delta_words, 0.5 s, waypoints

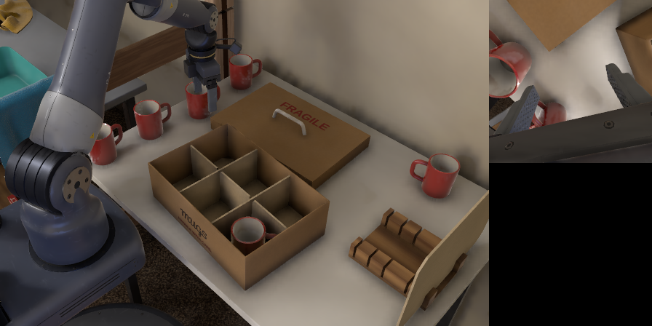R -102 780 1100, 0 100 -1, 44 -1 -90, 86. Base. Camera 914, 0 68 74, 100 0 0

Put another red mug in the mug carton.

R left 29 down 24 away 108 ccw 8 B500500500
